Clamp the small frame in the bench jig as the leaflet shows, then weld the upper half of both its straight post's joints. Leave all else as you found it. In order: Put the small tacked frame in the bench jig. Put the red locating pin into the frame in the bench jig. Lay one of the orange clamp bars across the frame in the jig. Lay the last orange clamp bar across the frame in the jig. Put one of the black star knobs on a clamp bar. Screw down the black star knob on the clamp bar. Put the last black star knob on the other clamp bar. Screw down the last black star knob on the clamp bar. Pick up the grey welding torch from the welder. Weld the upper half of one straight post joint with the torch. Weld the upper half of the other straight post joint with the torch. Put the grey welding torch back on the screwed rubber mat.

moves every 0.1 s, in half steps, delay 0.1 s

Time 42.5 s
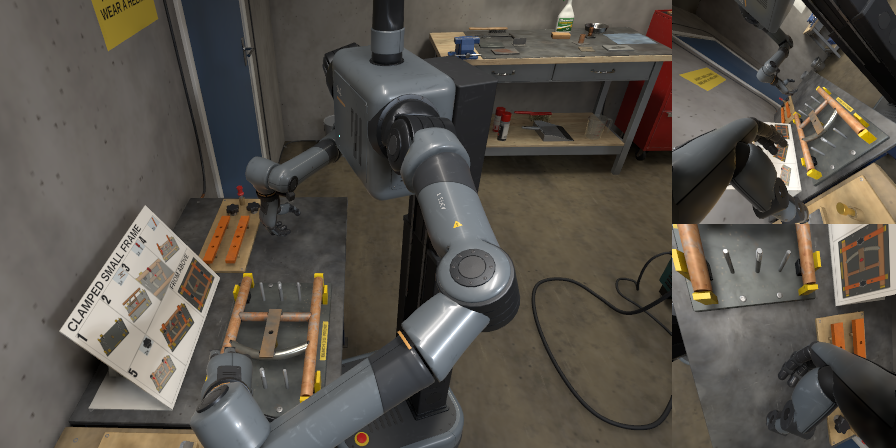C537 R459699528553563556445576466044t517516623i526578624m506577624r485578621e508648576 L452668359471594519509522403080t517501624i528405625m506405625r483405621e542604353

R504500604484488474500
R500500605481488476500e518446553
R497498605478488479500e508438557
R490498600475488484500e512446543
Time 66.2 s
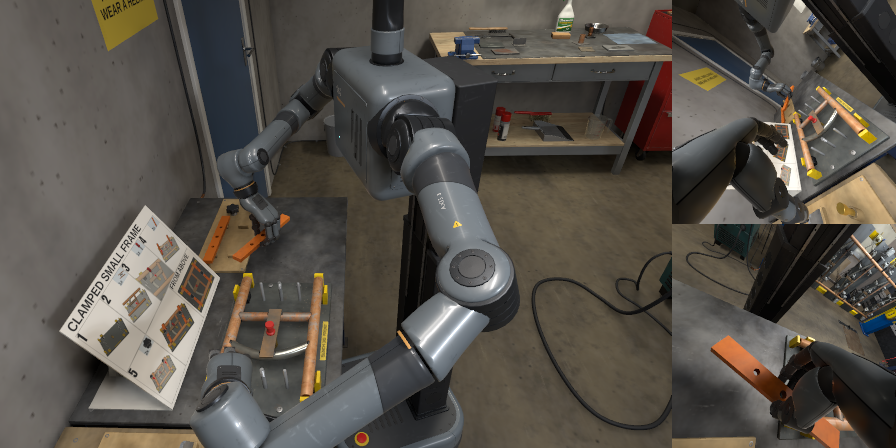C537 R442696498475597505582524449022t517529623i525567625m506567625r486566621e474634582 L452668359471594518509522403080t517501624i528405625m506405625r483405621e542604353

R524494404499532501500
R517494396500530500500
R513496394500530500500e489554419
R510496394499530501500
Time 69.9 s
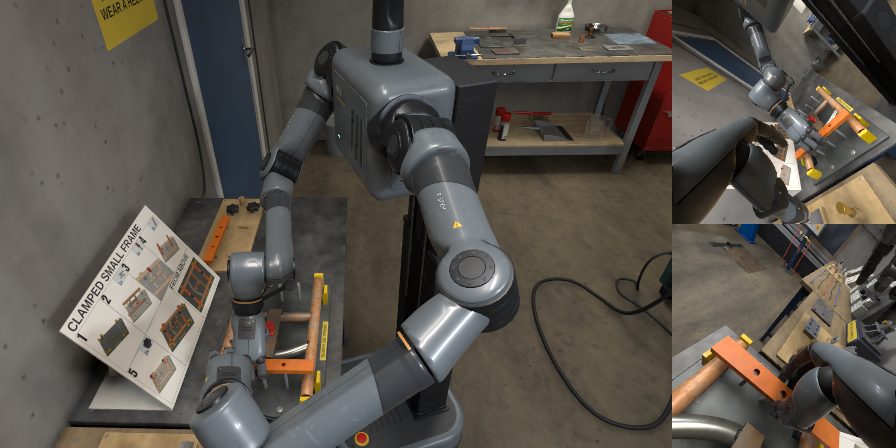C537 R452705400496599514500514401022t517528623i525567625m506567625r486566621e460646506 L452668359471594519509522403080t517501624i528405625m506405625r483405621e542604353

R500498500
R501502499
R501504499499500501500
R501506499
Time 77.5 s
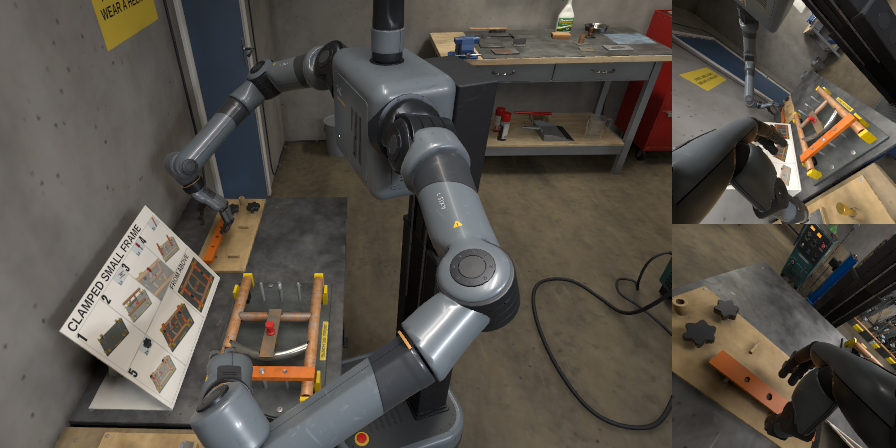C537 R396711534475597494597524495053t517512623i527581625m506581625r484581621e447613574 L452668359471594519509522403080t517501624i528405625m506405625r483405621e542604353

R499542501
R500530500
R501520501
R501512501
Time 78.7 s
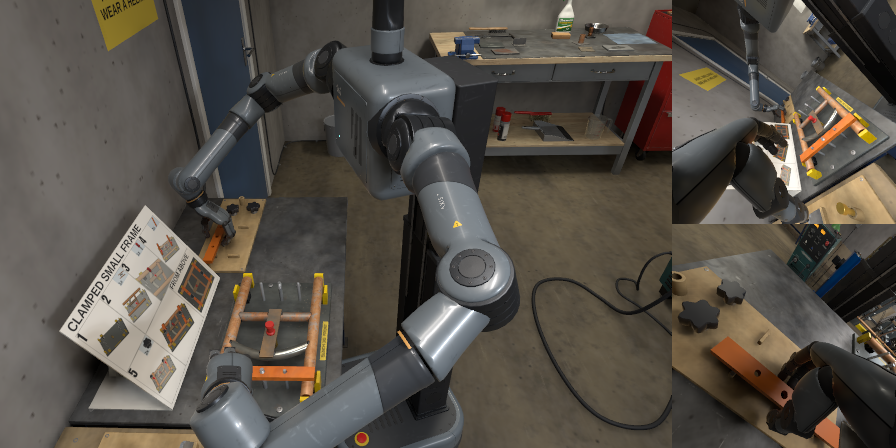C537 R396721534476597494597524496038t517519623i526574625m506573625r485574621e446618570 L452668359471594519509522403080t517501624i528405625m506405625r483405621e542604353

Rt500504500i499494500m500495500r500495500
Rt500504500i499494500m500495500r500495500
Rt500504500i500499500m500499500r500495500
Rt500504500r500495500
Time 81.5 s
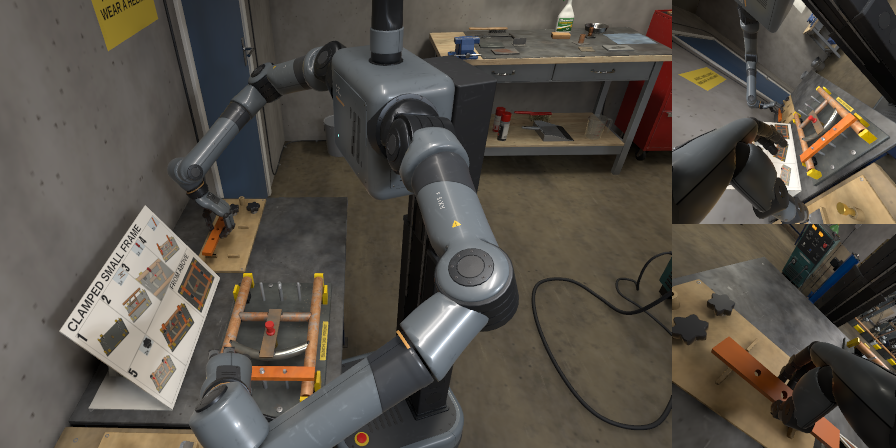C537 R401708530475597493597525496022t517529623i525568625m506568625r486567621e448610577 L452668359471594519509522403080t517501624i528405625m506405625r483405621e542604353

R568452453497484500500e509470522
R577462445497476500500
R584474441497470500500
R588480437499466499500
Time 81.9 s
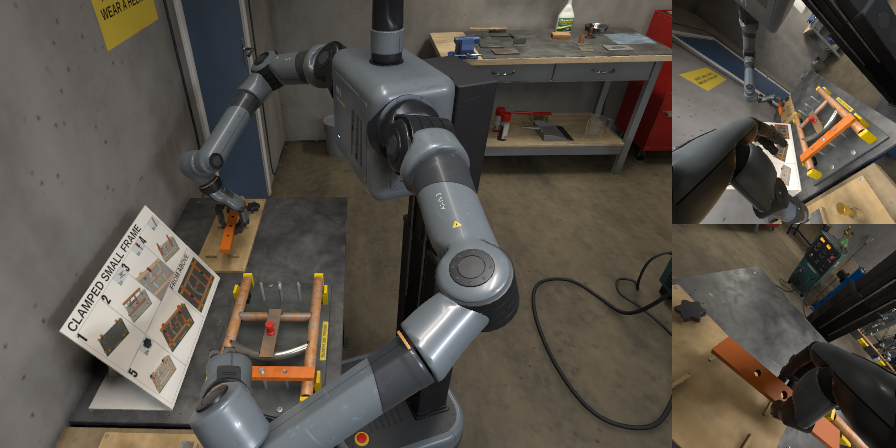C537 R417700518476596487596525513022t517529623i525568625m506568625r486567621e450606581 L452668359471594519509522403080t517501624i528405625m506405625r483405621e542604353

R588482437500464500500
R584484438500462500500
R580486439500464500500
R566488441500464500500
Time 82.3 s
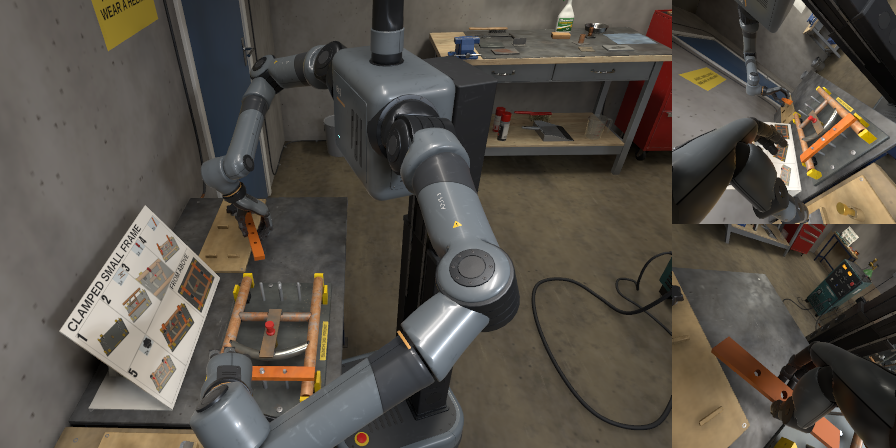C537 R436697504480596482589525539022t517529623i525568625m506568625r486567621e448610577 L452668359471594519509522403080t517501624i528405625m506405625r483405621e542604353

R550490448499464499500
R534494454499462499500
R521498457499462501500
R514500458500464500500
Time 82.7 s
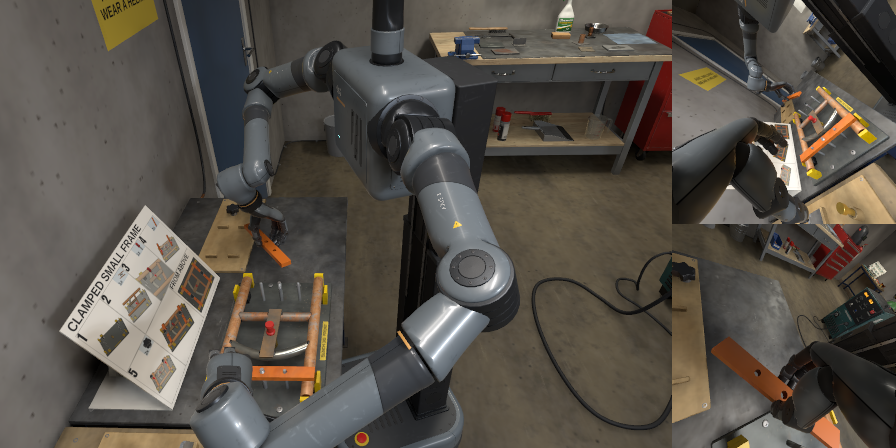C537 R444697493486596476574526562022t517529623i525568625m506568625r486567621e443616569 L452668359471594518509522403080t517501624i528405625m506405625r483405621e542604353

R514500458500464500500
R514498458499464501500
R514498458499464501500
R515498460500464500500
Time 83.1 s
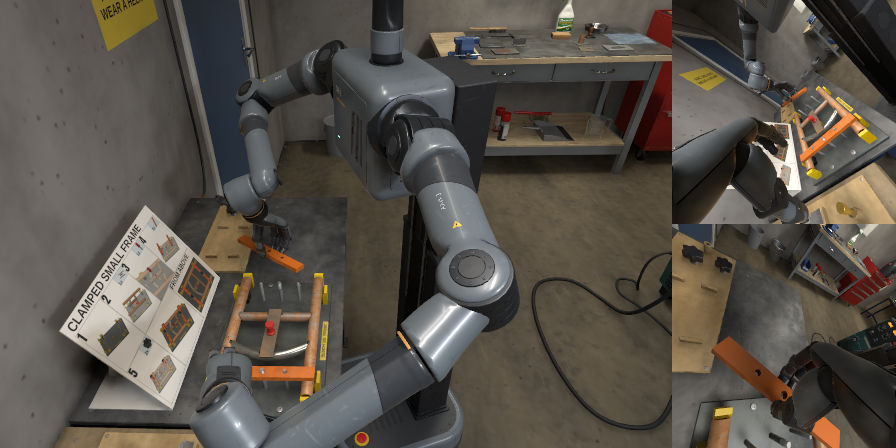C537 R448697483492596474553526580022t517529623i525568625m506568625r486567621e439620558 L452668359471594518509522403080t517501624i528405625m506405625r483405621e542604353

R515498457500464500500
R515500457500464500500
R514500458499464501500
R512502462499464501500
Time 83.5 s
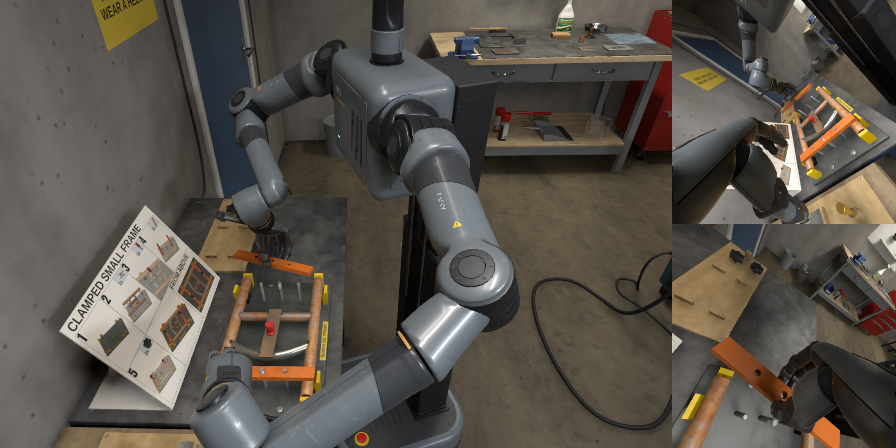C537 R451698474500596472529527592022t517529623i525568625m506568625r486567621e436622547 L452668359471594518509522403080t517501624i528405625m506405625r483405621e542604353

R510508467500466500500
R507518475500472500500
R505526485500478500500
R502524493499484501500t505536483i498475490m500486494
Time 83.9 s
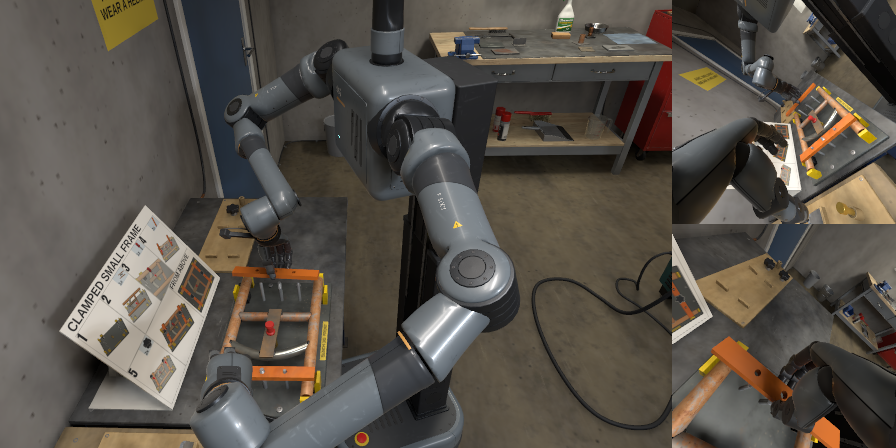C537 R453703468505596473507526596022t517529623i525568625m506568625r486567621e435624538 L452668359471594519509522403080t517501624i528405625m506405625r483405621e542604353

R501516499499492501500
R501506501500496500500
hold
hold
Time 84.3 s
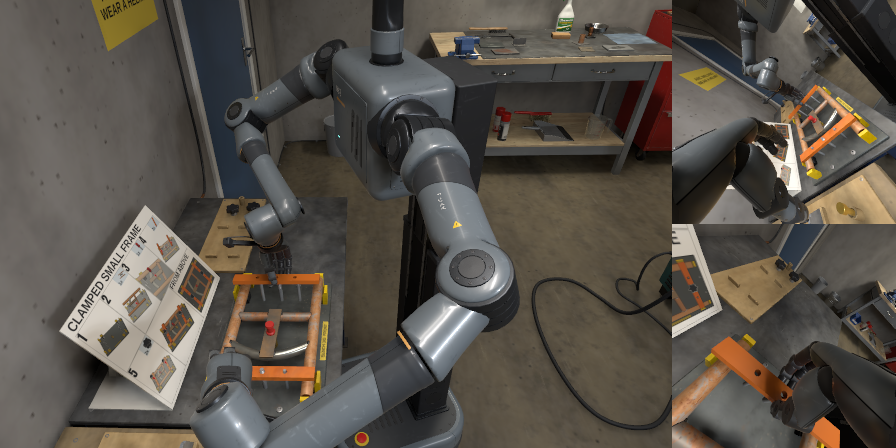C537 R453705467506596473503526596022t517529623i525568625m506568625r486567621e436624537 L452668359471594519509522403080t517501624i528405625m506405625r483405621e542604353

R503496500501500501500
R504496499504500502500
R506498497507498502500
R506498497510496502500
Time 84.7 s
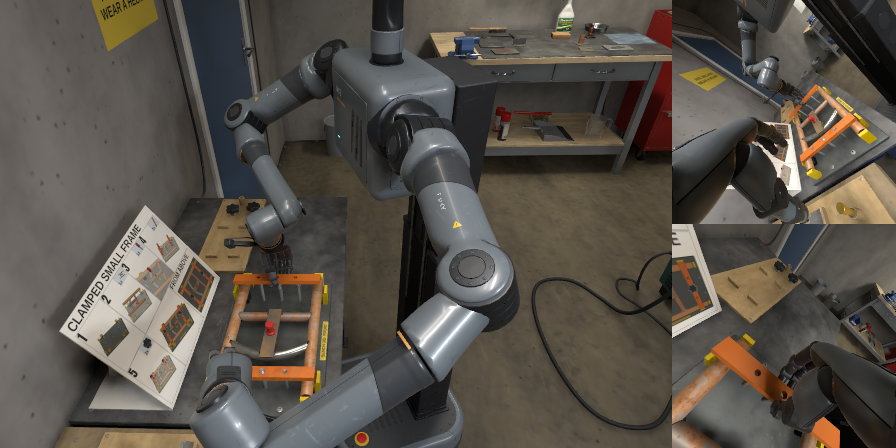C537 R454705467506597476502524597022t517529623i525568625m506568625r486567621e436625535 L452668359471594519509522403080t517501624i528405625m506405625r483405621e542604353

R506500497508498503500e496494471
R506502497508498503500e493488471
R504506499e494490478
R501508501e495490488
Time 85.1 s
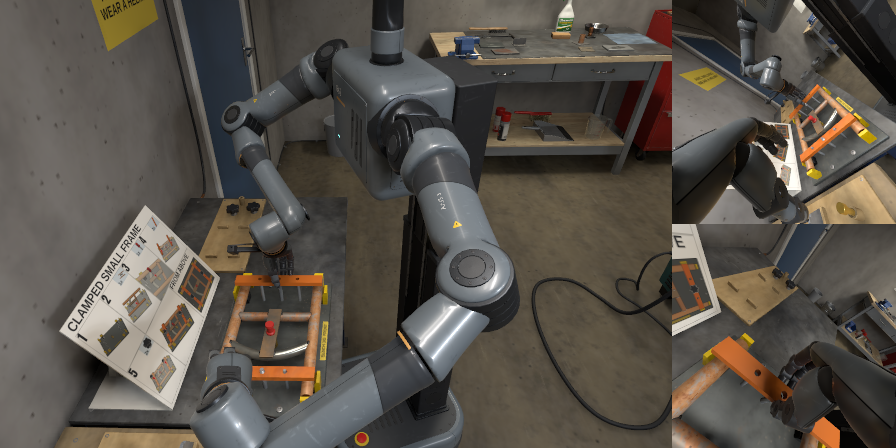C537 R455707467504598482500518598022t517529623i525568625m506568625r486567621e435623529 L452668359471594519509522403080t517501624i528405625m506405625r483405621e542604353

R501510501e499496493
R501512501e502502496
R501512501
R500512500
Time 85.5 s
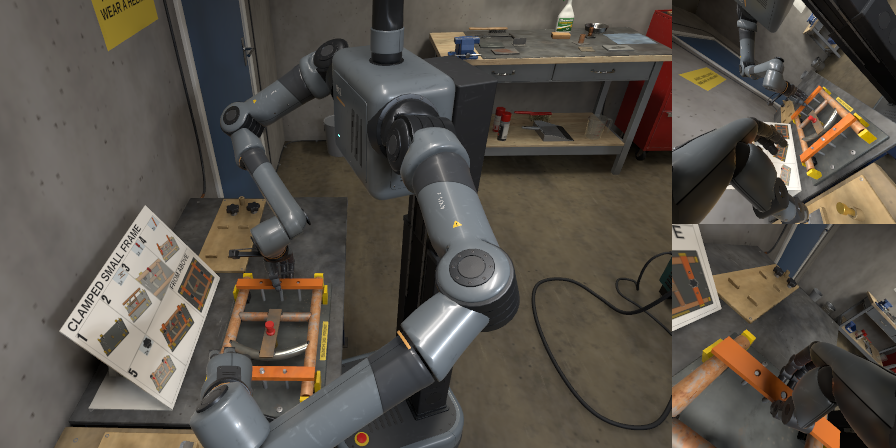C537 R455710467504598482500518598022t517529623i525568625m506568625r486566621e435624528 L452668359471594519509522403080t517501624i528405625m506405625r483405621e542604353

R500508500
R501504501
R501502501
hold
hold
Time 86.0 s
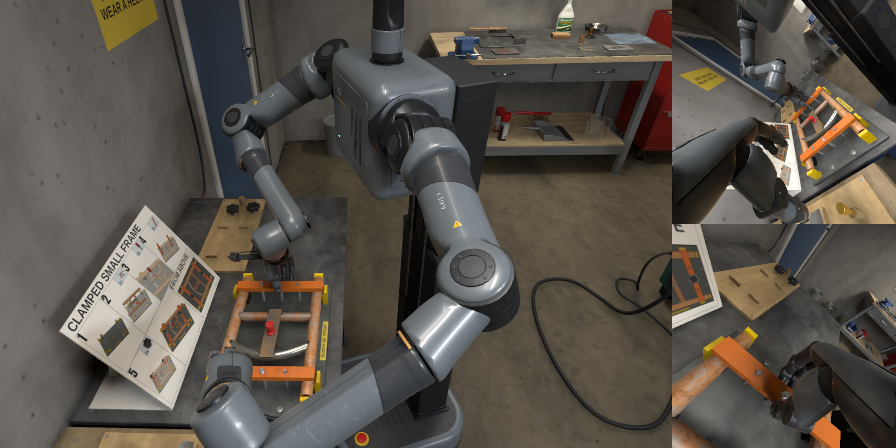C537 R455712467504598482500518598022t517528623i525568625m506567624r486566621e435624528 L452668359471594519509522403080t517501624i528405625m506405625r483405621e542604353

R501504501t502520494i499487497m500493498r500497500
Rt500501500i500500501m500500501r500500501
Rt500499500i500501500m500501500r500501500
Rt500499500i500502500m500502500r500502499
Rt500499499i500502499m500502499r500503499
Rt500499500i500503500m500503500r500503500
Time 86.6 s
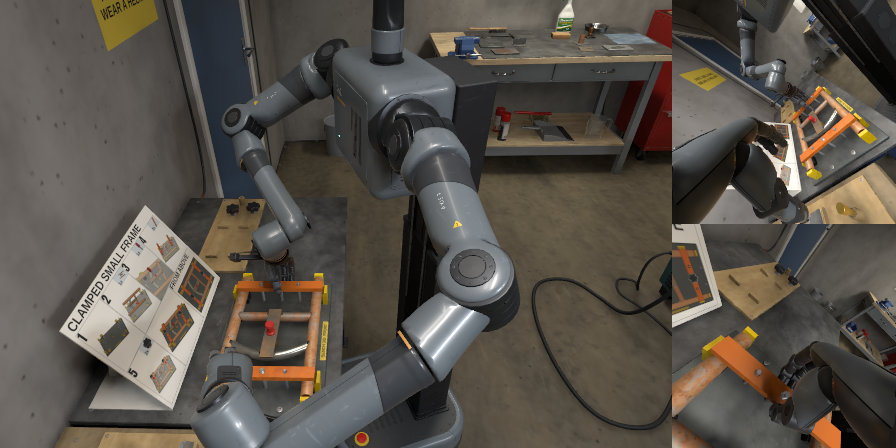C537 R455712467504598482500518598028t517525623i526570625m506569624r486568620e435624528 L452668359471594519509522403080t517501624i528405625m506405625r483405621e542604353

R500500500t500491500i501508500m500508500r499508501
Rt500486500i501512500m500512500r499512501
Rt500489500i501508500m500509500
Rm500504500
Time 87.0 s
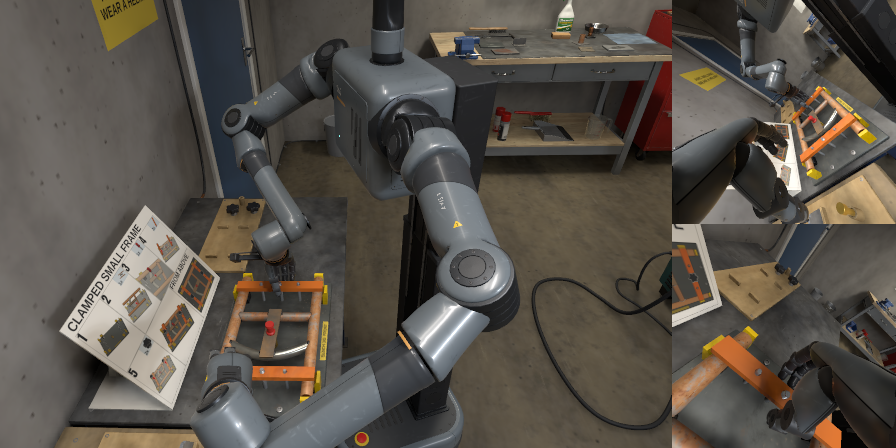C537 R455712467504598482500518598050t517514623i527581625m506580624r484580621e435624528 L452668359471594519509522403080t517501624i528405625m506405625r483405621e542604353

hold
hold
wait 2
R500490500
R500480500t500498500i500503500m500503500r500503500
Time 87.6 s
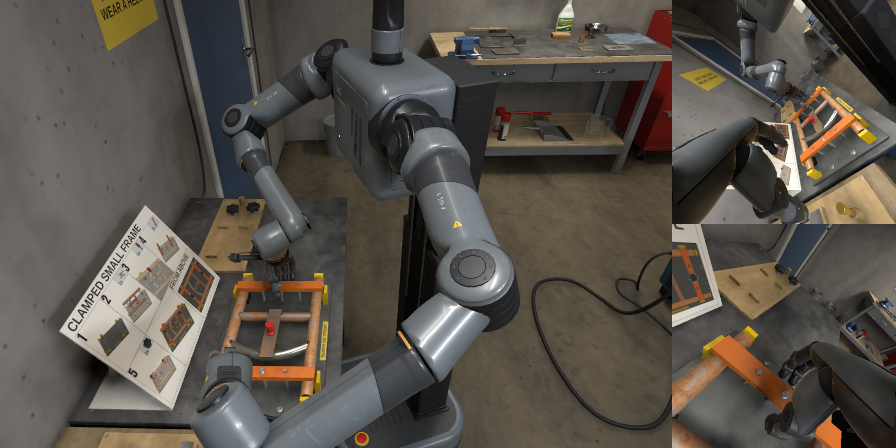C537 R455712467504598482500518598052t517512623i527581625m506581624r484581621e435624528 L452668359471594519509522403080t517501624i528405625m506405625r483405621e542604353

R499466501500502500500t500494500i501506500m500506500r499506500
R498456504500504500500
R498456510499510501500
R495464515499520501500
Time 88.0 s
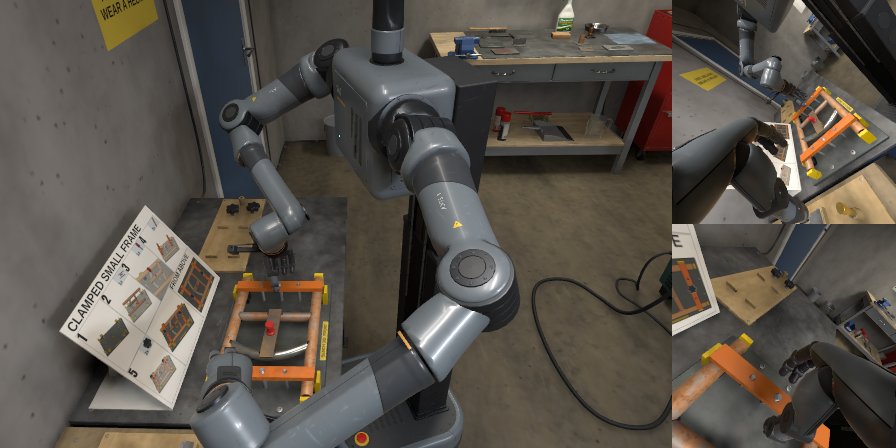C537 R455704467504598482502518598063t517507623i527587625m506586624r484587621e433620531 L452668359471594519509522403080t517501624i528405625m506405625r483405621e542604353

R493474522497528500500
R491482529497532500500
R491488532497534500500
R491488532497536500500
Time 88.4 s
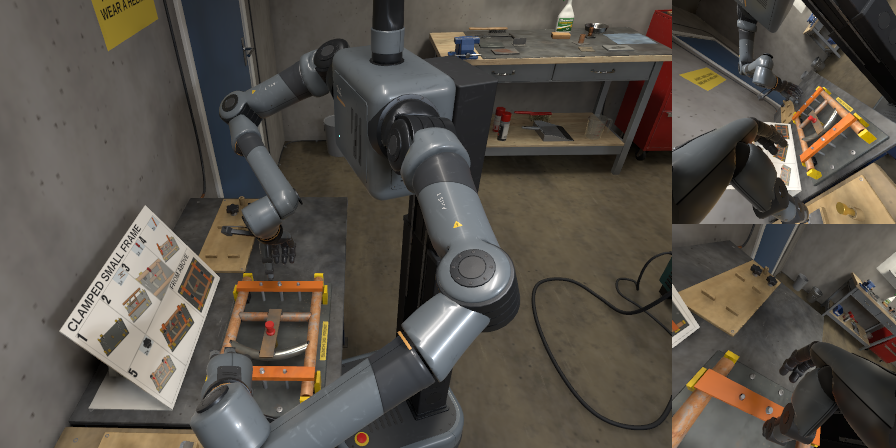C537 R453698473499598479524521595064t517506623i527587625m506587624r484587621e433618541 L452668359471594519509522403080t517501624i528405625m506405625r483405621e542604353

R491488532497536500500
R491488532499536501500
R490490531497536503500
R491490529496536501500
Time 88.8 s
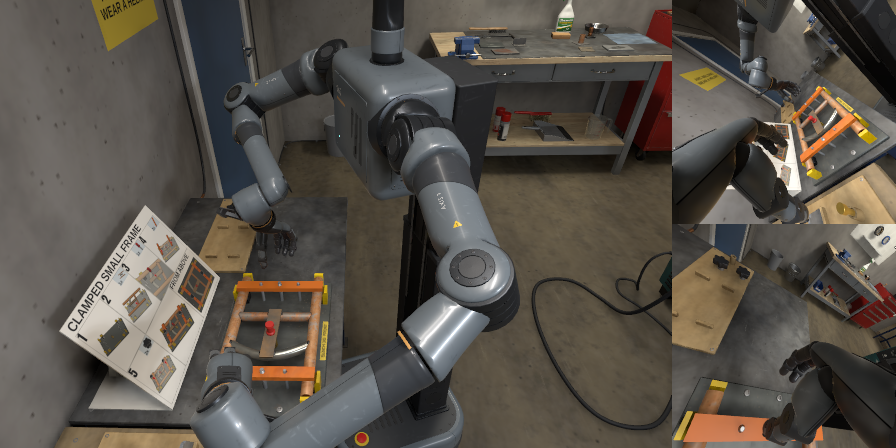C537 R451696480492597478549523584064t517506623i527587625m506587624r484587621e435616552 L452668359471594519509522403080t517501624i528405625m506405625r483405621e542604353

R493488531497536500500
R491488532497536500500
R490488531497536500500
R490488531497536500500
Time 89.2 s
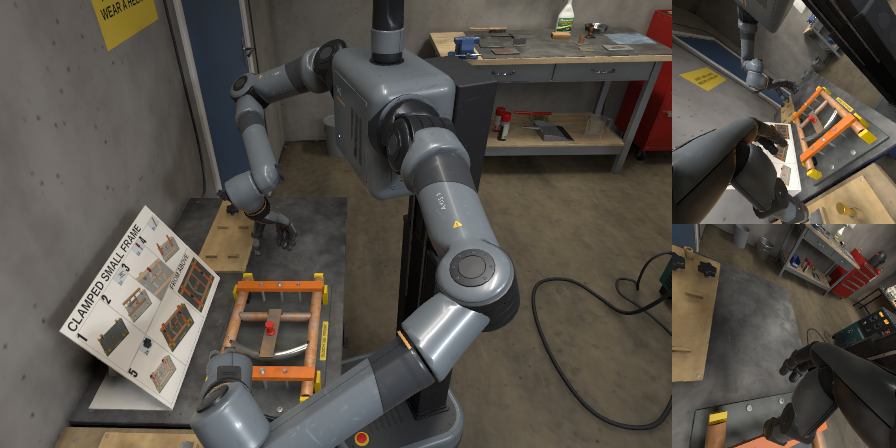C537 R448693487486597478570525567064t517506623i527587625m506587624r484587621e439613562 L452668359471594519509522403080t517501624i528405625m506405625r483405621e542604353

R493488531497536503500
R493488531497536503500
R491488529497536500500
R490490531497536500500
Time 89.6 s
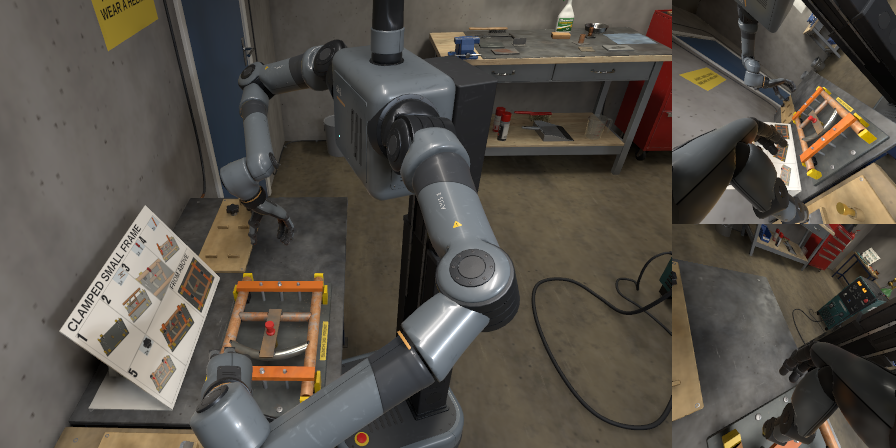C537 R446691493479596481586527544064t517506623i527587625m506587624r484587621e444609573 L452668359471594519509522403080t517501624i528405625m506405625r483405621e542604353

R490490531497536500500
R491488529497536500500
R491488529496534501500
R490490531496536501500
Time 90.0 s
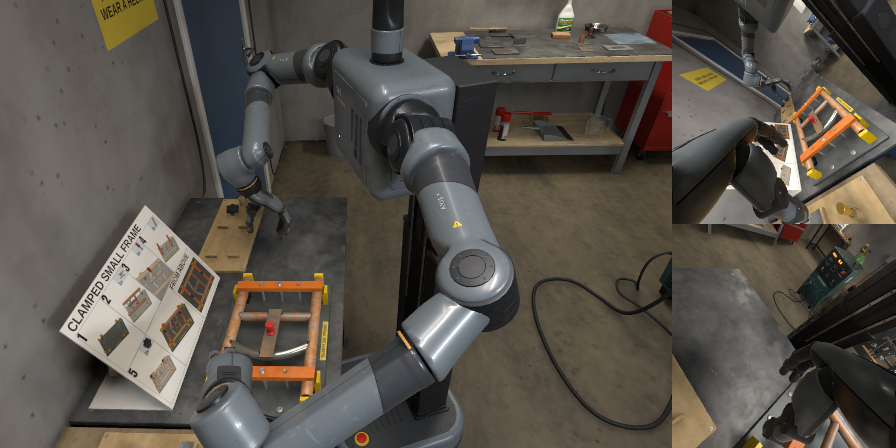C537 R443688500475596485594528518064t517506623i527587625m506587624r484587621e449603581 L452668359471594519509522403080t517501624i528405625m506405625r483405621e542604353

R487492536497536500500
R481496539499536499500
R476502543497536494500
R472506547497536494500
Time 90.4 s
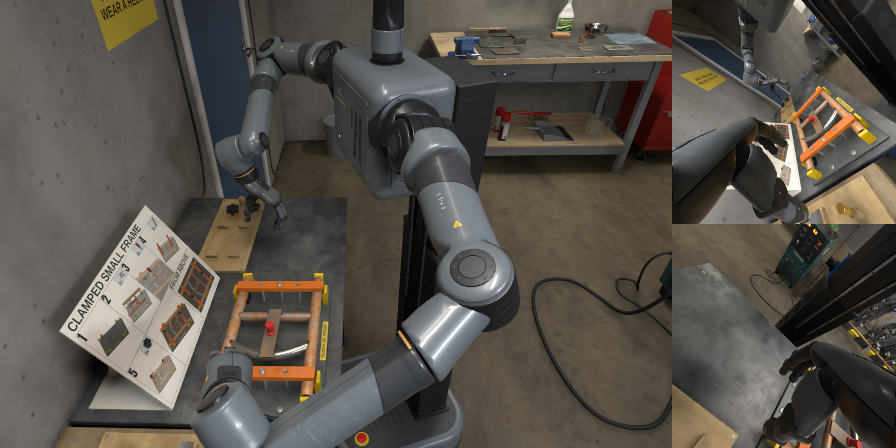C537 R440687508472595490596527491064t517506623i527587625m506587624r484587621e456596588 L452668359471594519509522403080t517501624i528405625m506405625r483405621e542604353

R469508549497534494500
R467510551496534493500
R469510552496534493500
R467510551497536494500
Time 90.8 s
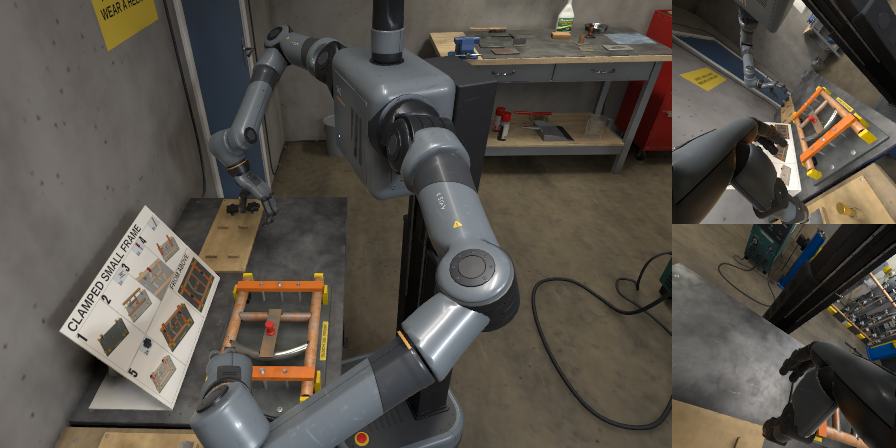C537 R433689520475597495591521465064t517506623i527587625m506587624r484587621e461590592 L452668359471594519509522403080t517501624i528405625m506405625r483405621e542604353

R467510551499536493500
R467508551498534491500
R467508551496534493500
R466510552497536494500
